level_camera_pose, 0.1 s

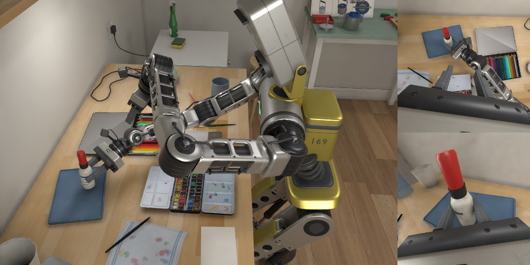R -380 877 929, -73 31 -61, -64 1 77, 41. L -200 655 966, -45 88 16, 34 1 94, 49. Base. Camera 944, 0 60 80, 100 0 0
R405719482427531439436501577041 L450664491455588516534501594049 B500500500

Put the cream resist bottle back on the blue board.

R405722482427531439436500577030 L450664491454588516535501594049
